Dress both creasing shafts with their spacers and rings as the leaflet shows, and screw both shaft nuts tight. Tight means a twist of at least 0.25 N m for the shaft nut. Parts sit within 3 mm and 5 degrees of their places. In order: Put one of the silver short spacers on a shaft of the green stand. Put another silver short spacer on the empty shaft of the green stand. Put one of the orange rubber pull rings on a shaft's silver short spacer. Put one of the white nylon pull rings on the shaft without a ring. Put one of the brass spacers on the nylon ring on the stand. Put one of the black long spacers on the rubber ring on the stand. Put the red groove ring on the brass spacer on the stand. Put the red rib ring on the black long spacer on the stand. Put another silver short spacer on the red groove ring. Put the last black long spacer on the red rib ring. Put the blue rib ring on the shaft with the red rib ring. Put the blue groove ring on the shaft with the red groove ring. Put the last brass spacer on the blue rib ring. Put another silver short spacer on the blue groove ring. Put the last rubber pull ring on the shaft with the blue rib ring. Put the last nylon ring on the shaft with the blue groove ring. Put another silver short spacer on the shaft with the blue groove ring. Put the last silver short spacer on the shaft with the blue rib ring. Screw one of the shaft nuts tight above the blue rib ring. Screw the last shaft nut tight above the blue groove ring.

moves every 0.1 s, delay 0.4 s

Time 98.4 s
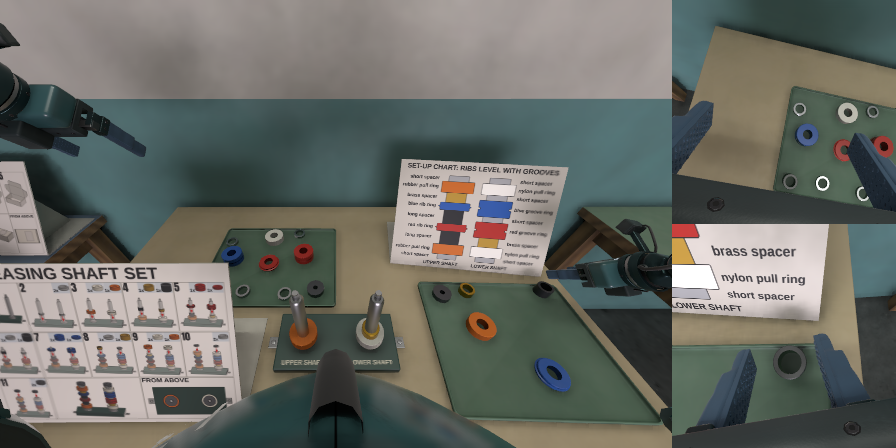C541 R634614336490581558598500518048e634539235 L395543348499579562600500501110e367528250 E500541

R500529502
R500524500
R500517500
R500510500
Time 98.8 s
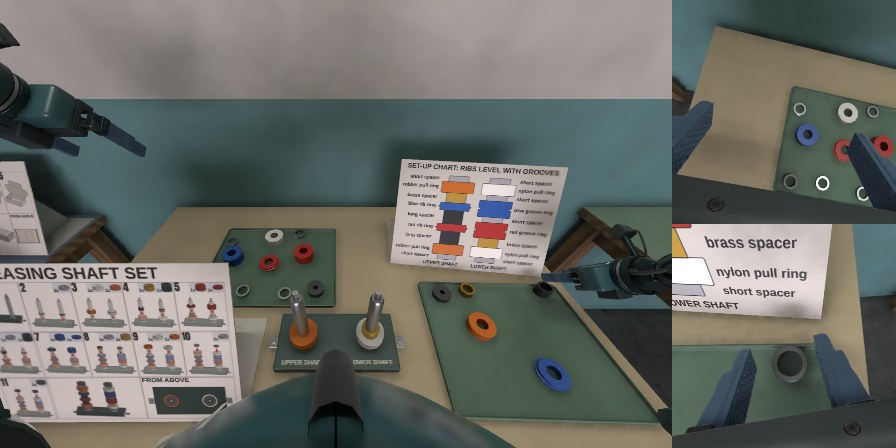C541 R633621337489581557598500518048e634542239 L395543348499579562600500501110e367528250 E500541

hold
R500501500
R500500500500500500476
hold
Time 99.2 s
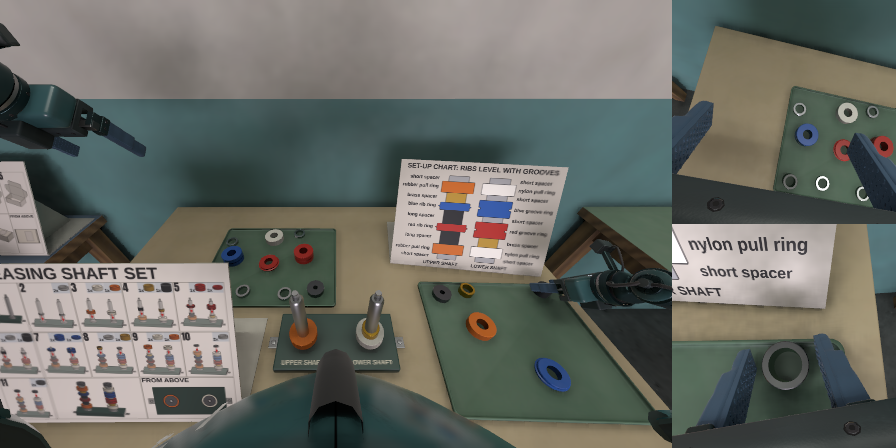C541 R633631337489581558598500518048e633545243 L395543348499579562600500501110e367528250 E500541

hold
hold
R500499500
R500491500
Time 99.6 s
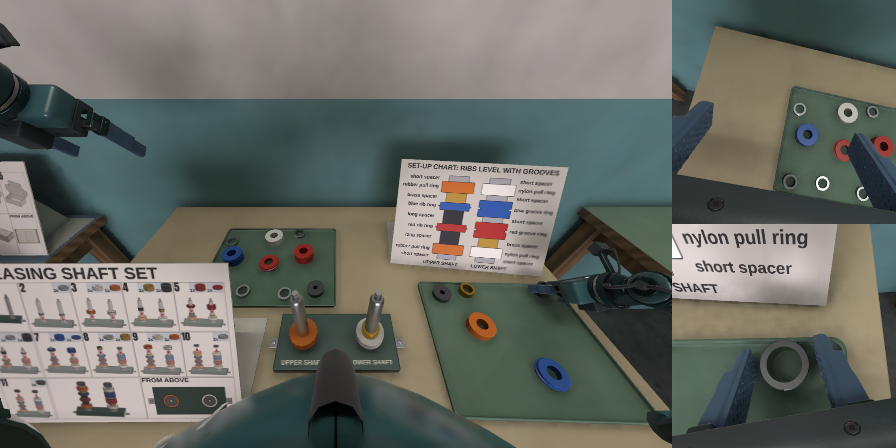C541 R633631337489581558598500518038e633545243 L395543348499579562600500501110e367528250 E500541

R500482500
R500473499
R500468499
R500469499500500501500
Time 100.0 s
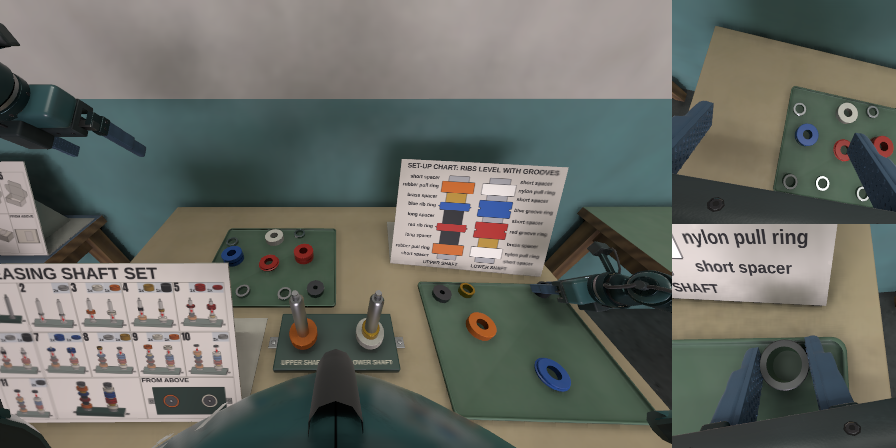C541 R633631337489581557598500518034e633545242 L395543348499579562600500501110e367528250 E500541

R500475499
R500485499
hold
hold
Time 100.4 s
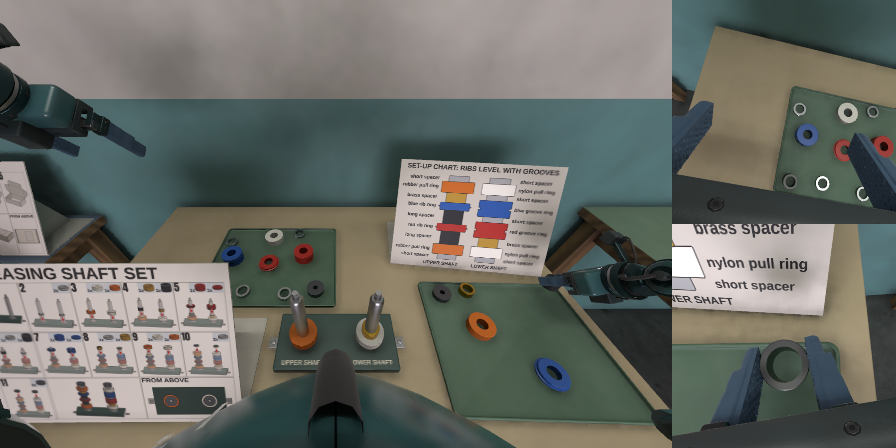C541 R633619337490581558598500518034e634541237 L395543348499579562600500501110e367528250 E500541

hold
hold
R486494505500498500500
R471487510499495499500
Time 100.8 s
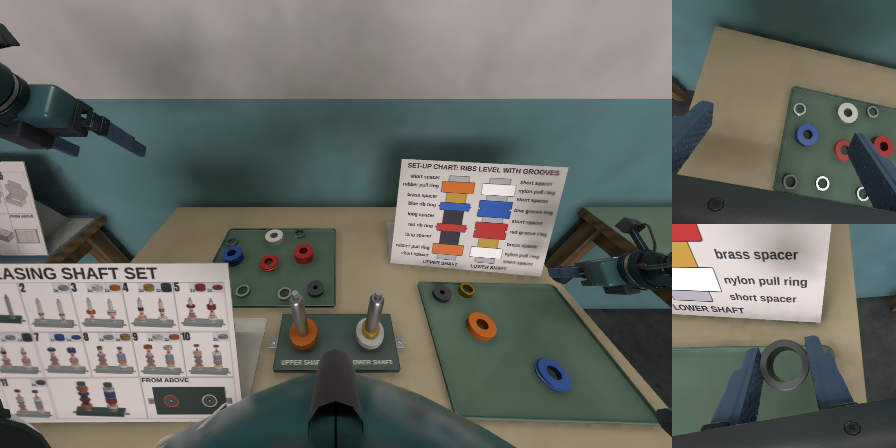C541 R633614337489581558598500518034e634539236 L395543348499579562600500501110e367528250 E500541

R460484513497493499500
R454485514496492499500
R450486514495492499500
R449486513494491499500
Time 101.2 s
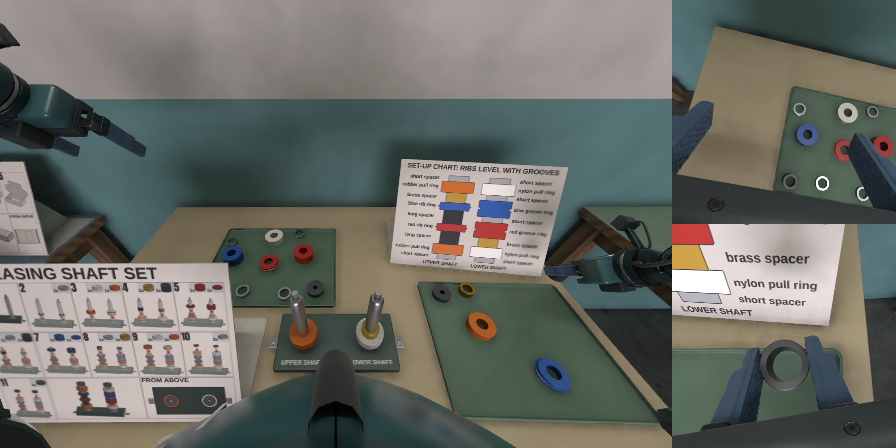C541 R627611339487581557598500522034e634540237 L395543348499579562600500501110e367528250 E500541

R449485511494490498500
R449484510494490498500e494508531
R449483508494490497500
R450480506493489497500
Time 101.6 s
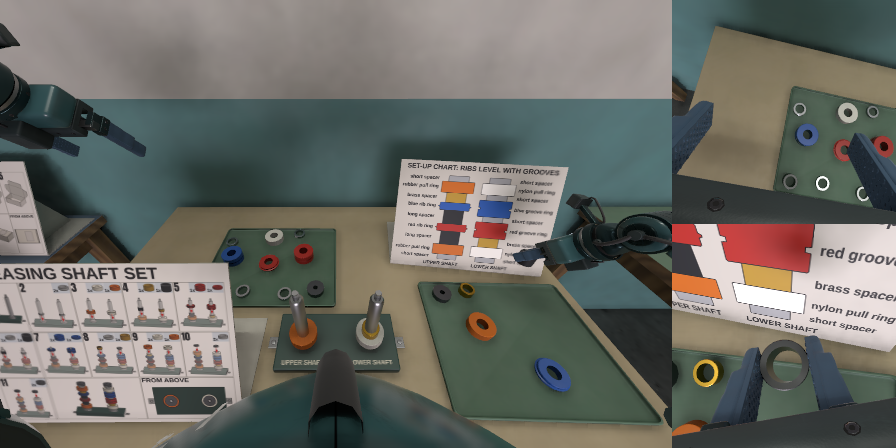C541 R606605344482586549594500534034e633544245 L395543348499579562600500501110e367528250 E500541

R451478501494488497500
R453475496495488497500
R454473490495489497500
R456472485496489498500
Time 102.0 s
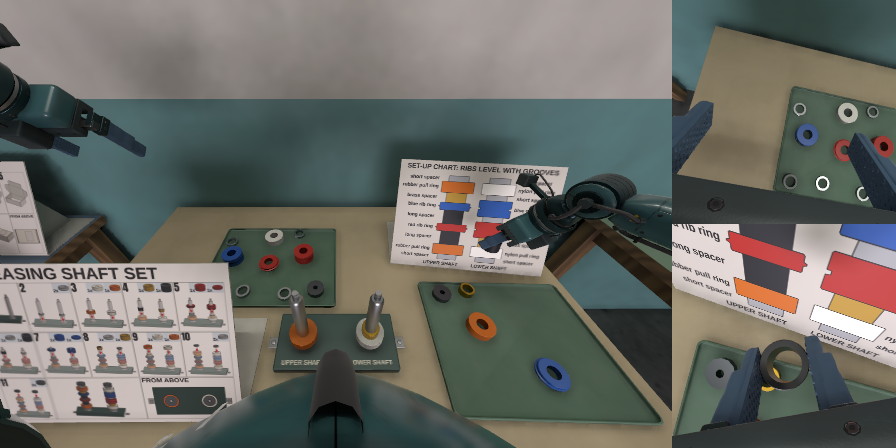C541 R584597347480591537588500548034e629547260 L395543348499579562600500501110e367528250 E500541

R457473481498490499500
R457474478499490500500e492492516
R456476477501491501500e491491516
R455479476502492502500
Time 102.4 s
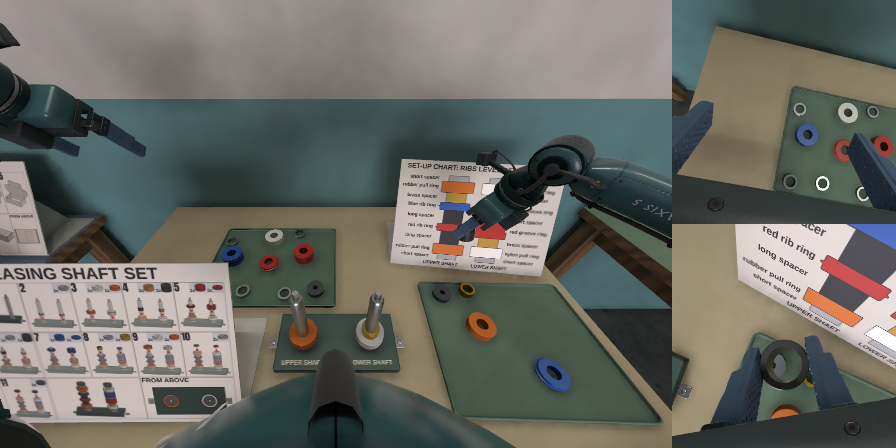C541 R564586343479594527578500562034e624547271 L395543348499579561600500501110e367528250 E500541

R454482475502493503500
R453485476502493504500
R452487478503494505500
R451488478504494505500
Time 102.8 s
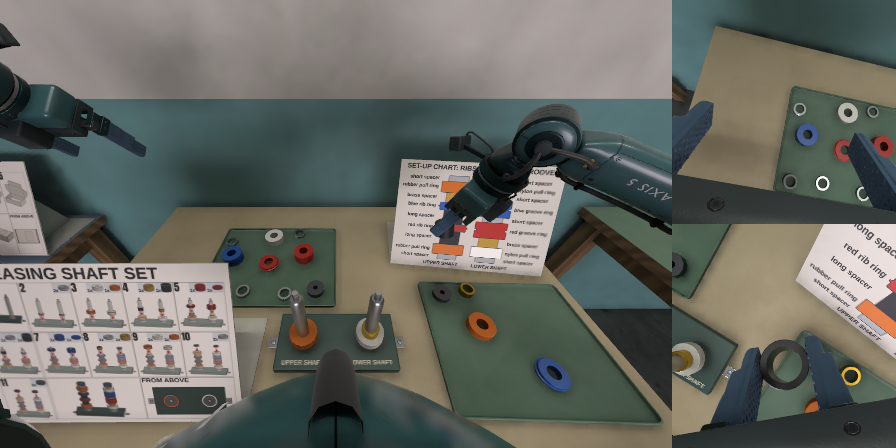C541 R545576333475593526569499572034e620544279 L395543348499579561600500501110e367528250 E500541

R450490478504495505500
R450492478504495506500
R449495478504495506500e471495525
R450497479504495506500e465497525
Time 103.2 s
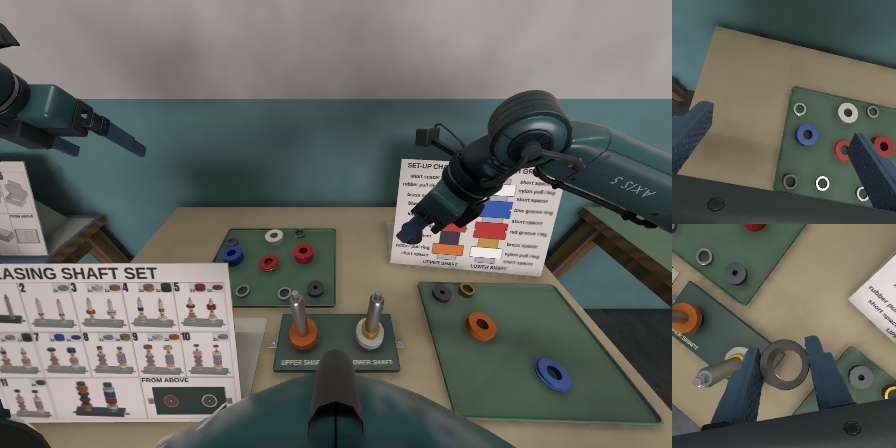C541 R525570322466590527562500578034e612543288 L395543348499579561600500501110e367527250 E500541

R449501479504496505500e461501526
R450506479503496505500e458503523
R454511480503495504500e460506519
R461518483502495503500e463510513
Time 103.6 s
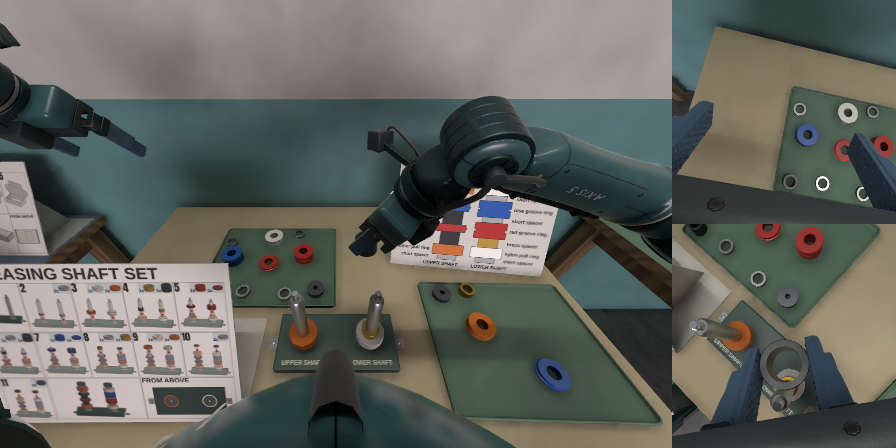C541 R503567313457585530556500583034e599542299 L395543348499579562600500501110e367528250 E500541

R473524488501496502500e475514507
R485524494
R495516498500499501500
R499505500
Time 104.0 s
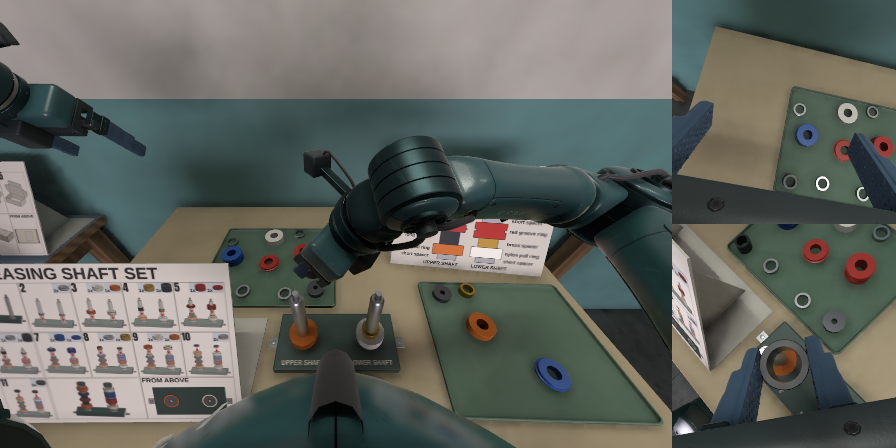C541 R483573304450582530551499586034e581545308 L395544348499579561600500501110e367528250 E500541

R501500500
hold
R501501500
R500507500
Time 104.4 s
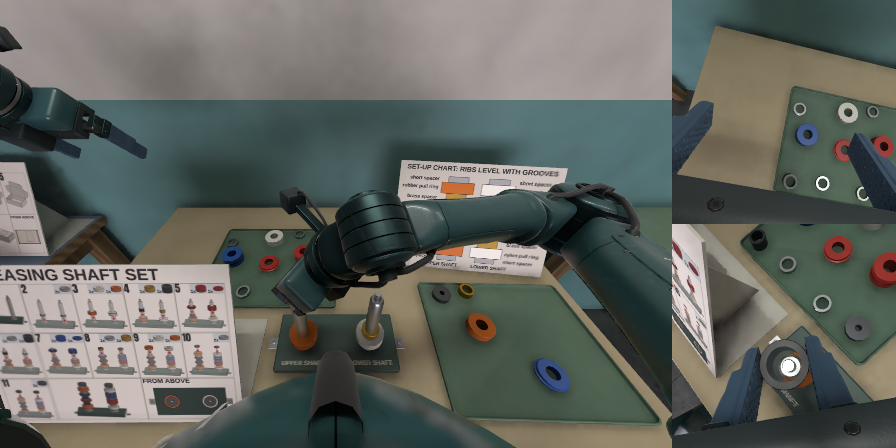C541 R479580302448581529549500587034e578550308 L395544348499579561600500501110e367528250 E500541

R499513500500500499500
R500516500
R500517500
R501518500
R500521500
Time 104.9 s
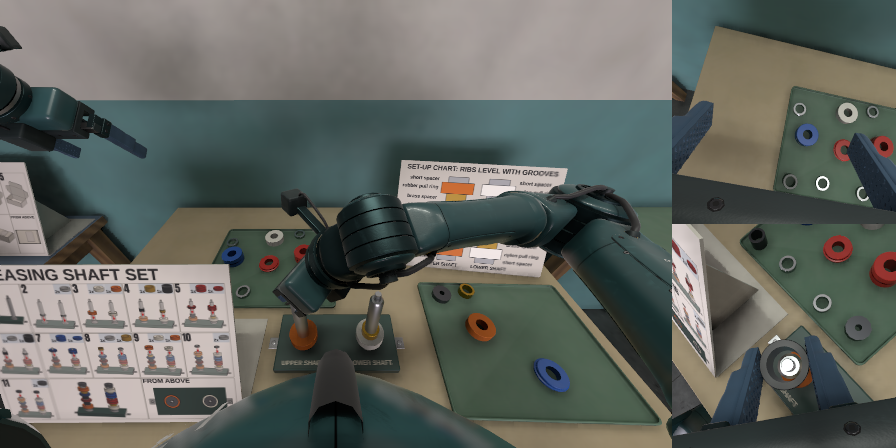C541 R479582302449581529549500587034e578551308 L395544348499579562600500501110e367528250 E500541

R501528500
R501535500
R501540500e504522493
R501540500e504520493
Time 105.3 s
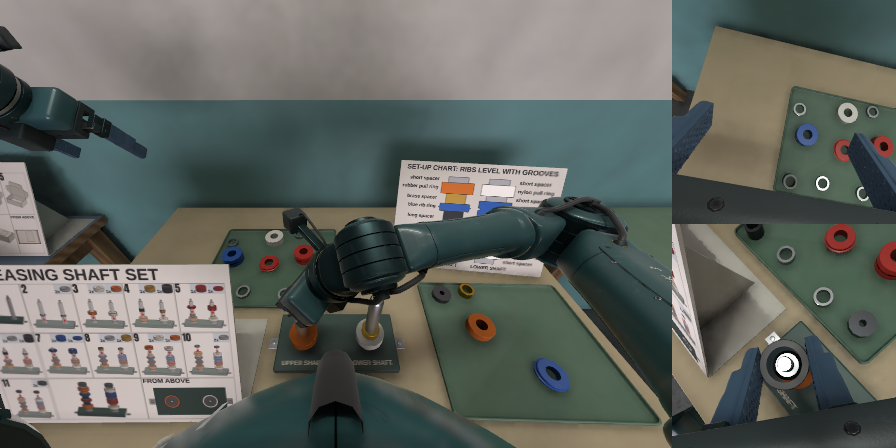C541 R479589302449581529549500587034e579556307 L395544348499579562600500501110e367528250 E500541

R502537500e504519492
R502531500
R502524500
R502516500
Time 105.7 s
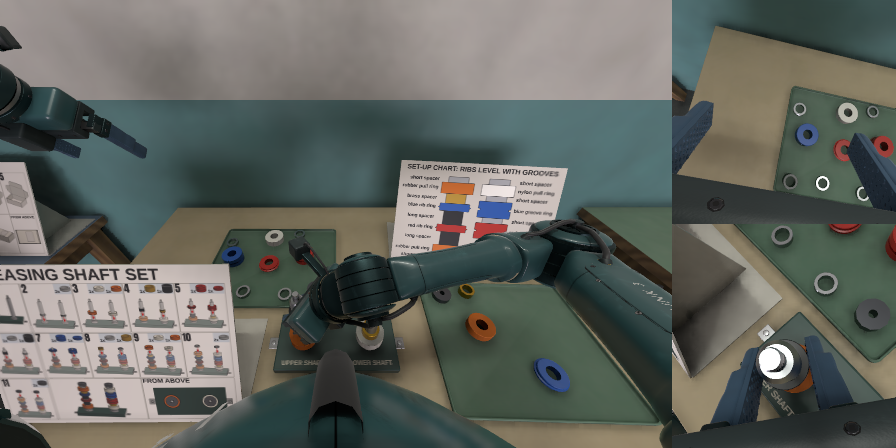C541 R479604302449581529549500587034e580565304 L395543348499579562600500501110e367528250 E500541

R502508500
hold
hold
R502503500500500499514
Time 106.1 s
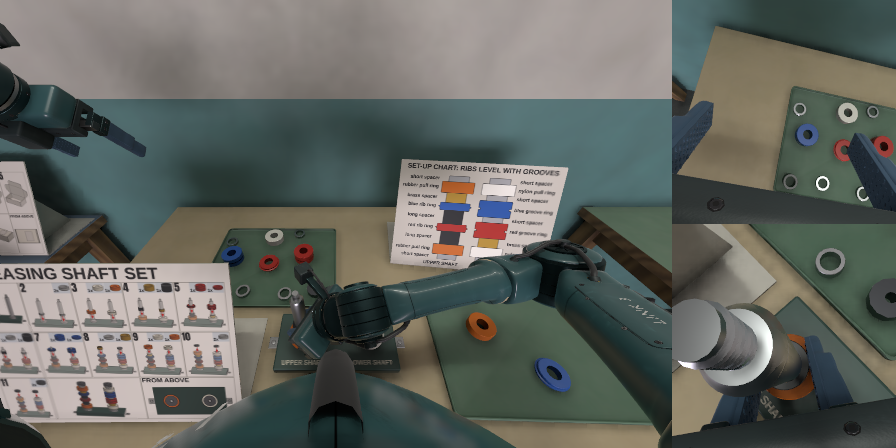C541 R479616302449581529549500587034e581571301 L395543348500579562600500501110e367528250 E500541

hold
hold
hold
R500491499
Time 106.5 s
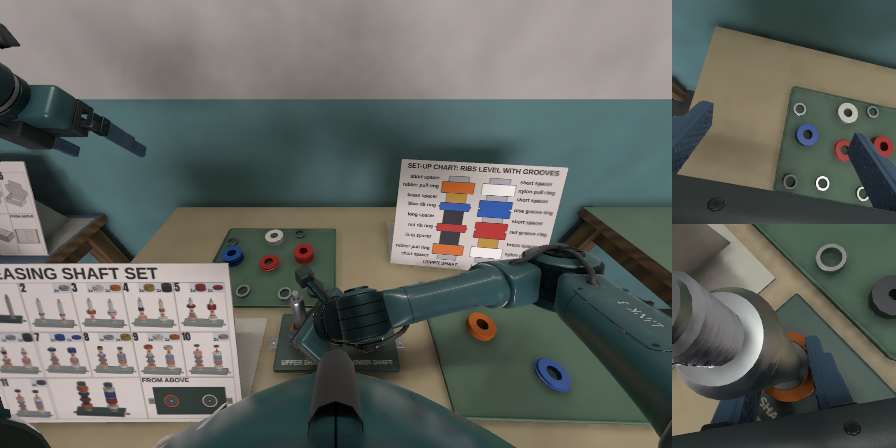C541 R479617302448581529549500587035e581571301 L396543348500579562600500501110e367528250 E500541

R502476498
R503462498e500478509
R502452499e499470512
R500447500
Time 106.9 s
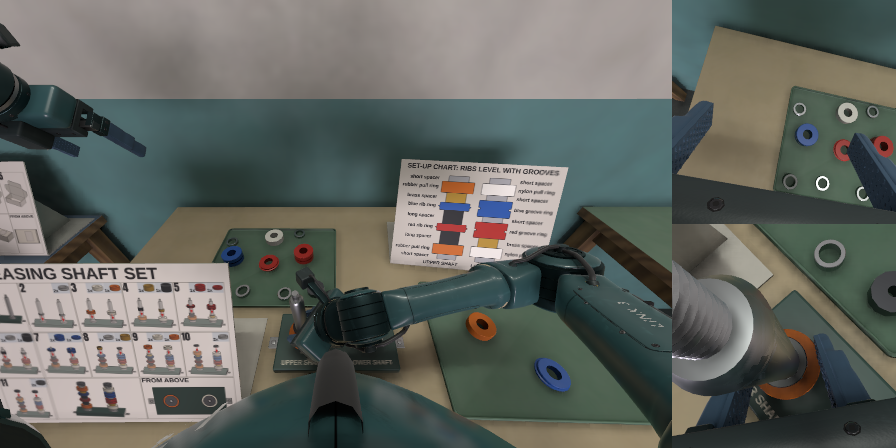C541 R479616302449581529549500587048e581571301 L395543348499579561600500501110e367528250 E500541

R499446500499500500500
R498450503499500500521
R496454511
R493467524
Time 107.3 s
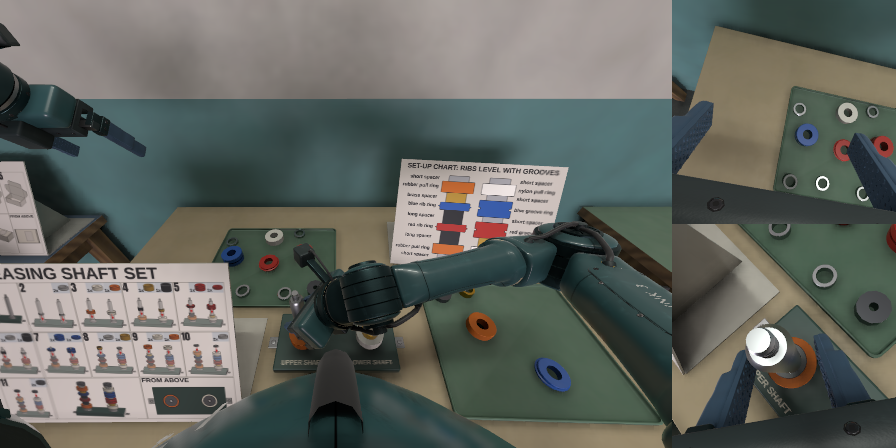C541 R481597302449581529549499587048e581559306 L395543348499579562600500501110e367528250 E500541

R490486539500499500500
R490500550500498500500e497496501
R493507552
R495513552500499500500
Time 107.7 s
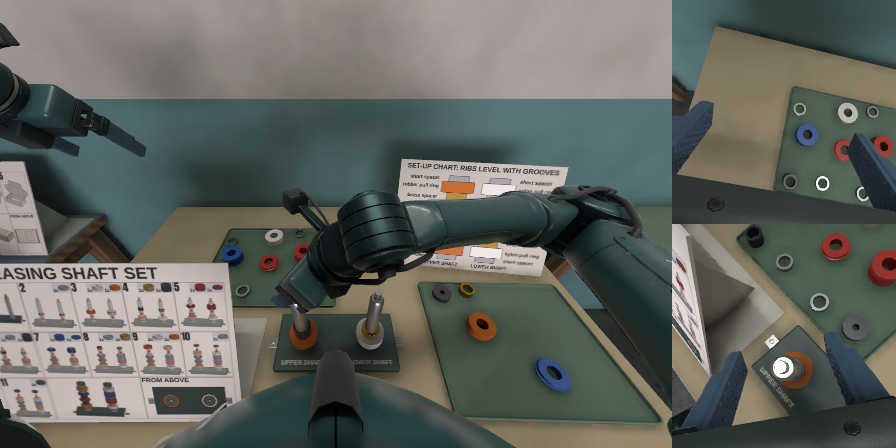C541 R479578307449581529549500587069e579548308 L395543348499579562600500501110e367528250 E500541

R497519550
R498526547
R498531544
R498535542501501500500
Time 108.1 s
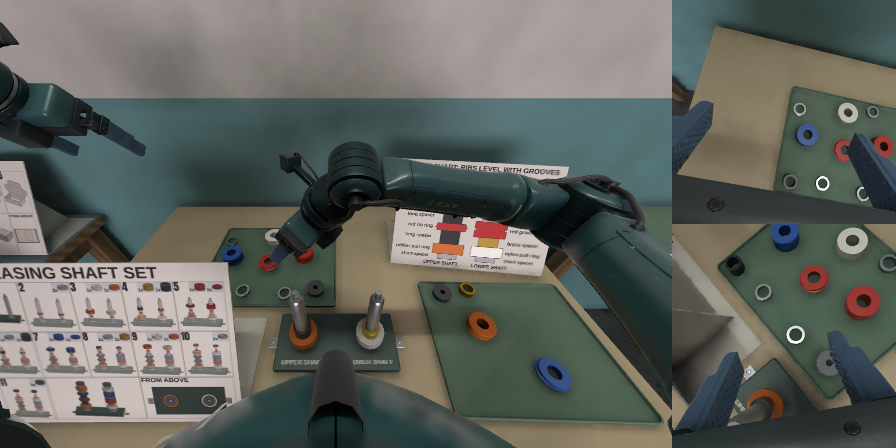C541 R475579329449582527547500588069e577548309 L395543348499579562600500501110e367527250 E500541

R498537540
R498539537501502500500
R498540533
R499537525
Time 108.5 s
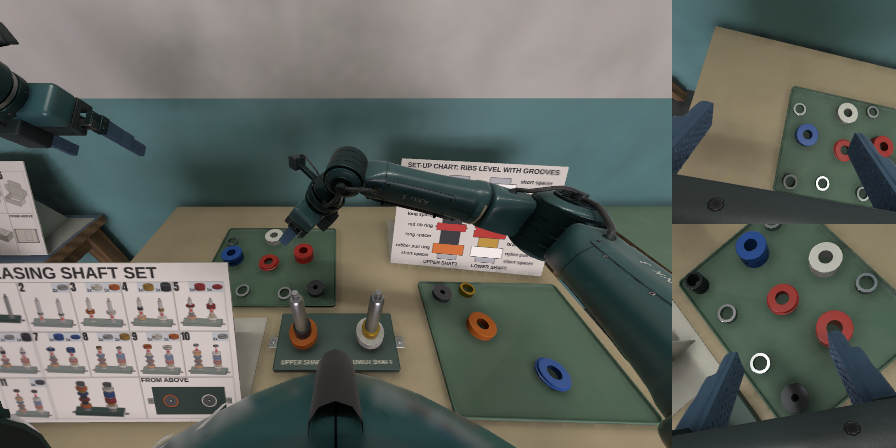C541 R473592348449582527547501588069e572554309 L395543348499579562600500501110e367527250 E500541

R499532517
R500523509501501500500
R500511503
R500503500
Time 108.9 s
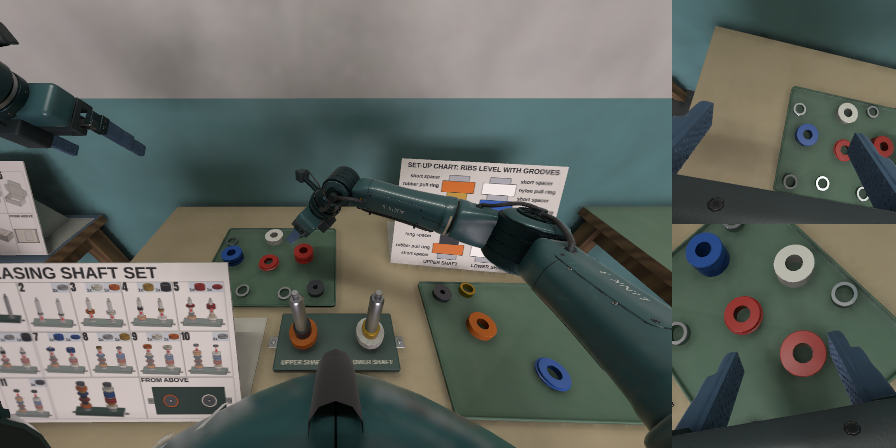C541 R472608362449582527548501588069e565561309 L396543348499579562600500501110e367527250 E500541

hold
hold
R499514500
R497527500
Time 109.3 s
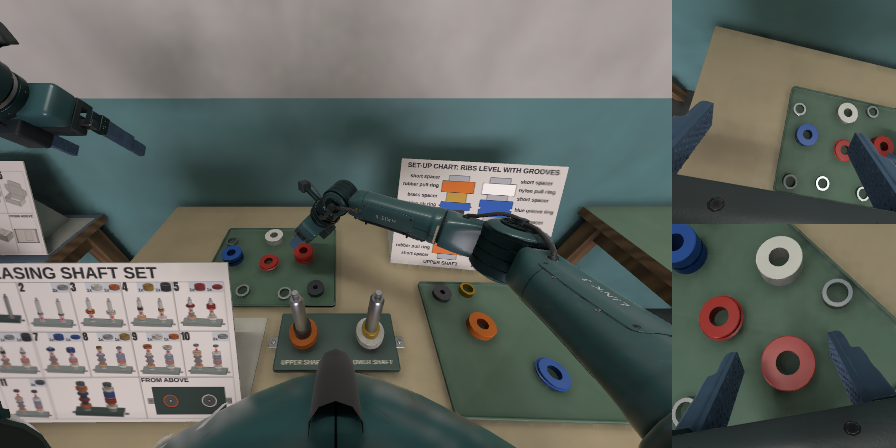C541 R472614364449581528549500587069e563564308 L395543348499579562600500501110e367527250 E500541

R497532499501500501500
R499529500
R500524500500500500500
R500516500
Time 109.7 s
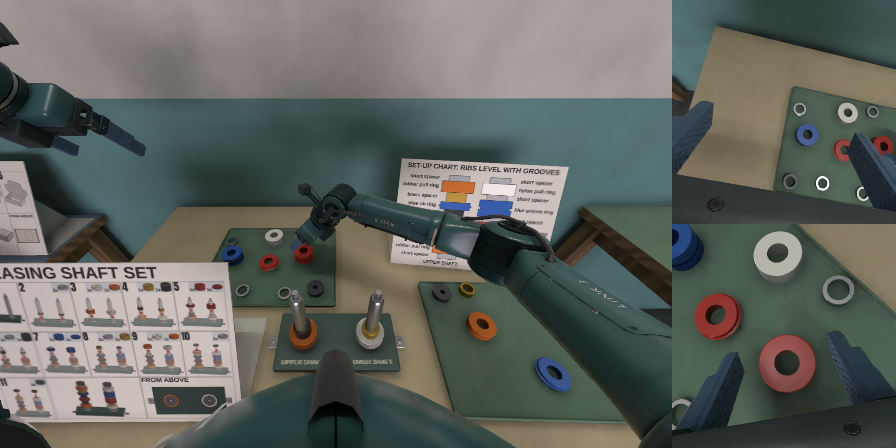C541 R471619364449581528549500587069e562567307 L395543348499579562600500501110e367527250 E500541

R500510500
R500505500
R500502500
hold
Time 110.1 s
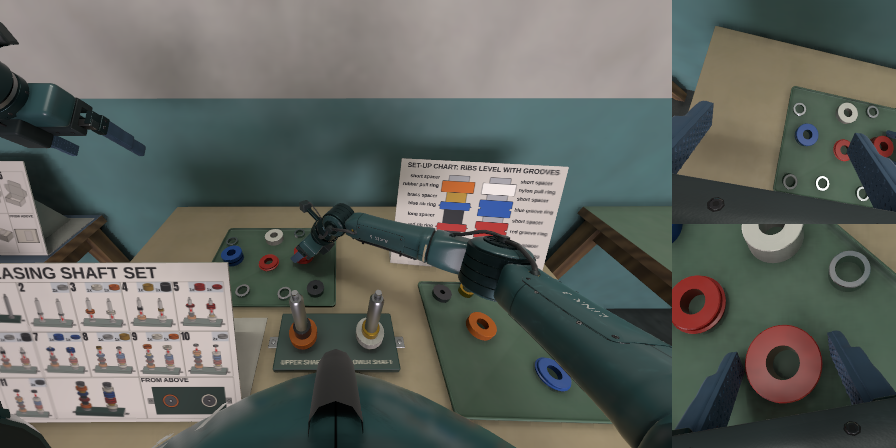C541 R471630364449581529549500587069e559572305 L395543348499579562600500501110e367527250 E500541

R500500500500500500476
hold
hold
hold
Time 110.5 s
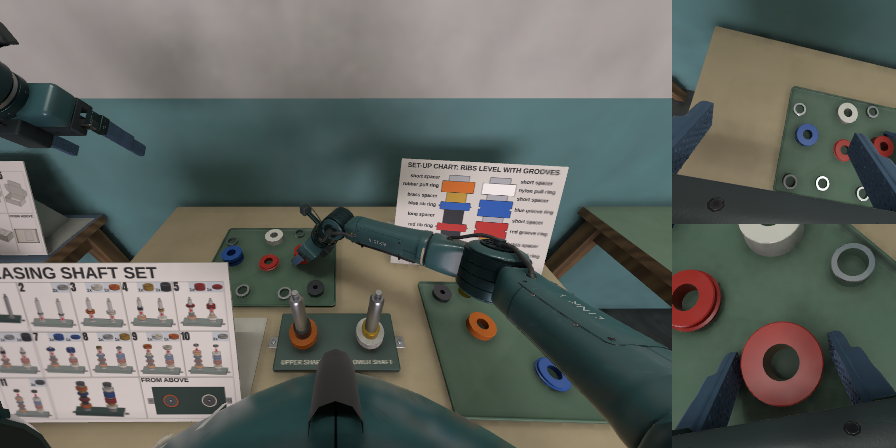C541 R471631364449581529549500587069e559572305 L395543348499579562600500501110e367527250 E500541

R500499500
R500491500
R500481500
R501472500
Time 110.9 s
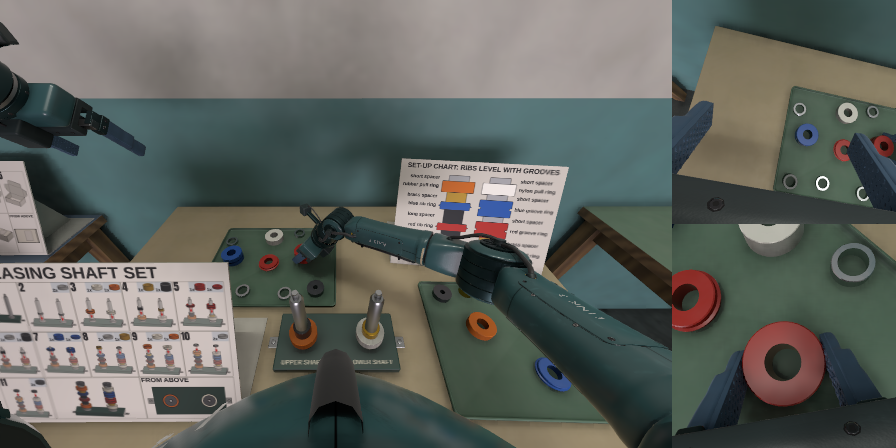C541 R471631364449581529549500587057e559572305 L395543348499579562600500501110e367527250 E500541

R501468499
R500469499
R501473500
R501485500
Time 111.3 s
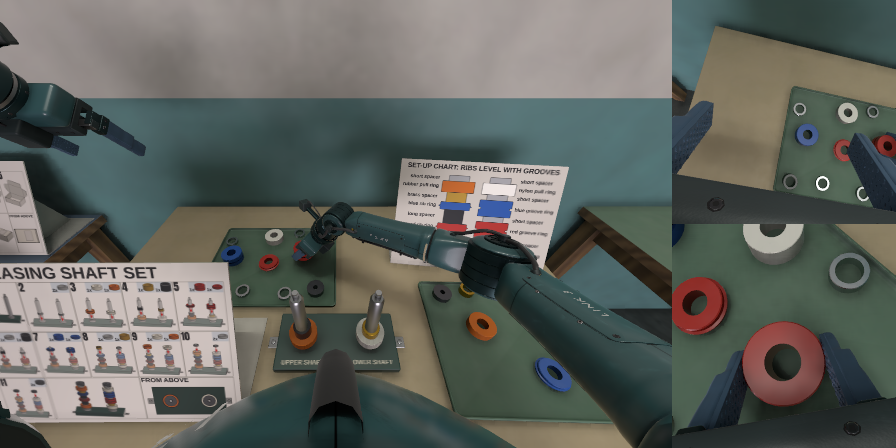C541 R471624364449581529549500587057e561569306 L395543348500579562600500501110e367527250 E500541

hold
hold
R501485497
R504471492499499499500
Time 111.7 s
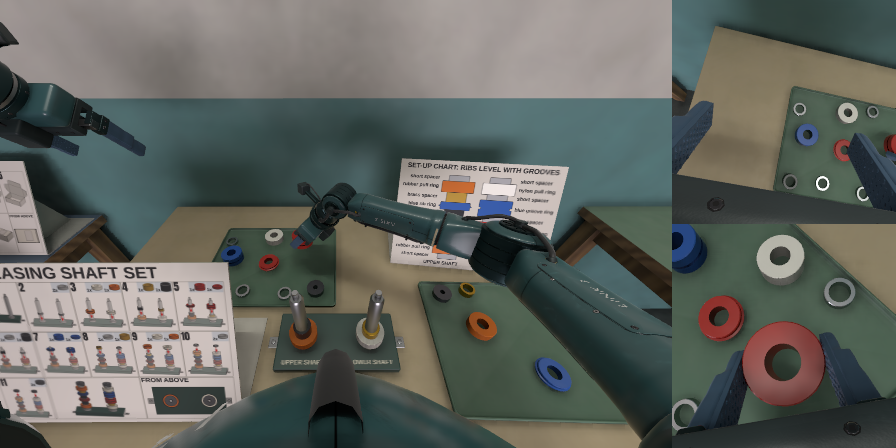C541 R472614364449581529549500587057e563564308 L395543348499579562600500501110e367527250 E500541

R510464482498496497500
R516467471497493495500
R521471464497490494500
R524476460497488493500
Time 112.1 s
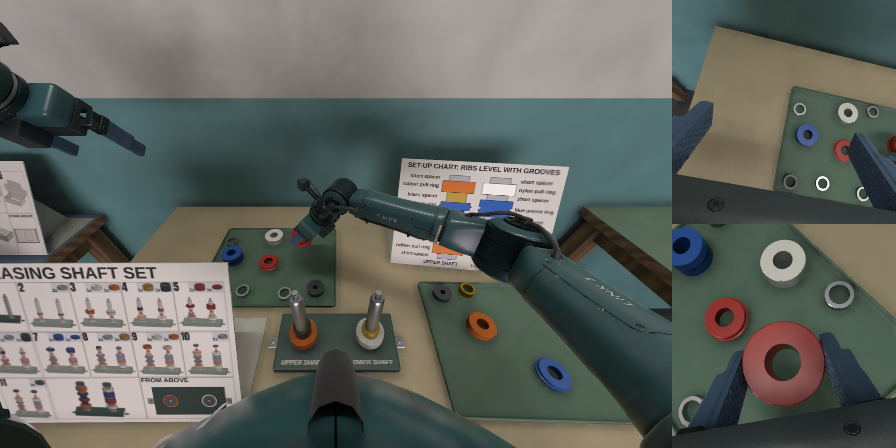C541 R473607362449581528549500587057e565561308 L395543348500579561600500501110e367527250 E500541

R526479459497486494500
R528481459497485495500e528486493
R529481460498485496500e529486491
R530480461499484498500
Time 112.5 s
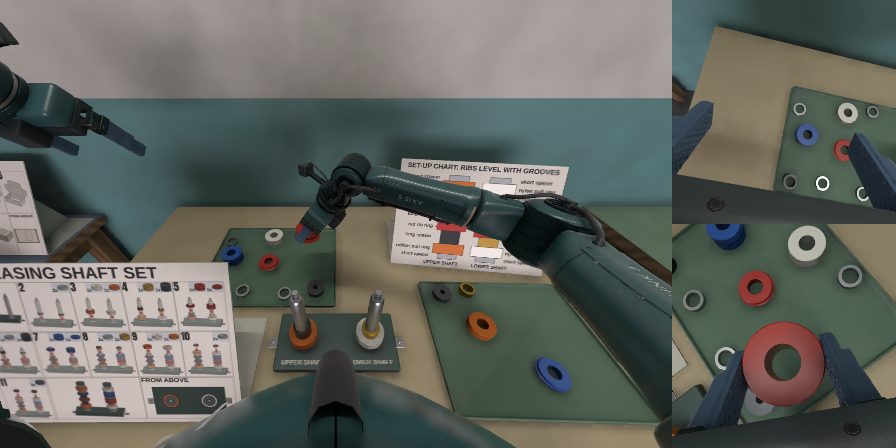C541 R481595348453586519536499593057e576554308 L395543348500579562600500501110e367527250 E500541

R530479462499484501500
R529479463499484504500
R529479462499484506500
R529480461499485508500
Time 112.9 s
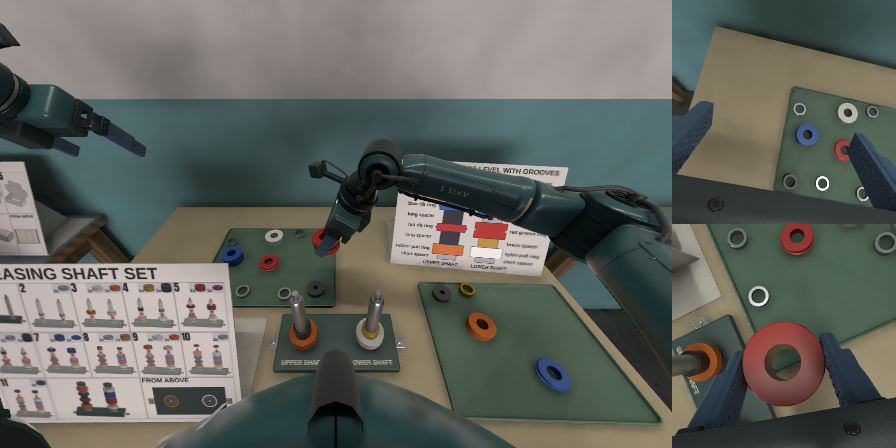C541 R494587331455589507514499599057e589549304 L395543348500579562600500501110e367528250 E500541

R526484460499487508500
R522490462499489507500
R515503472499493505500
R509512482499497503500
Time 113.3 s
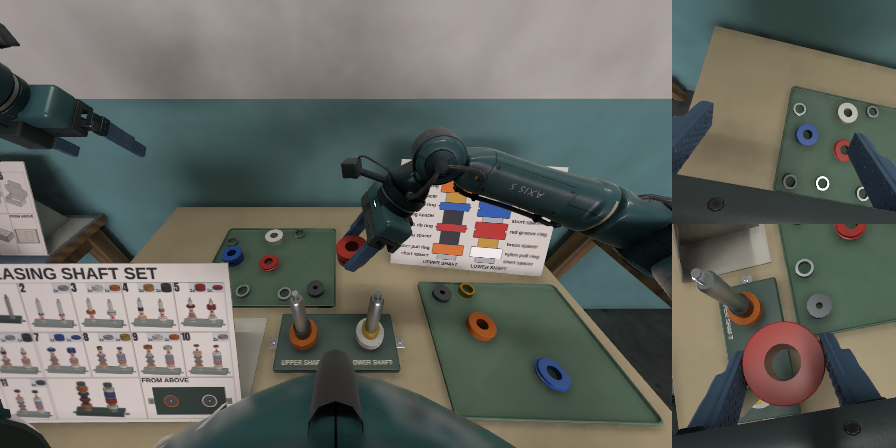C541 R507578315448585496492499600057e605549294 L395543348500579562600500501110e367528250 E500541

R504511491
R501504497499500500500
R500500500
hold
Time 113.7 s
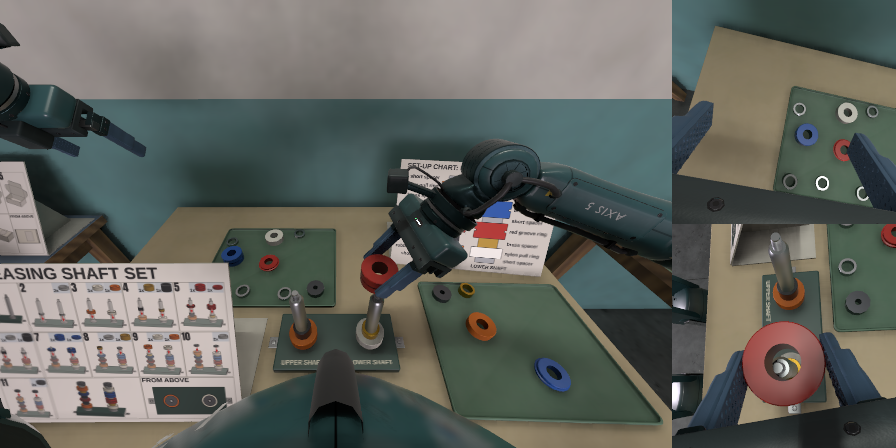C541 R514578303442581490481499598057e615551284 L395543348500579562600500501110e367528250 E500541

R500501500
R500507499
R499514498
R500518498
R500519499
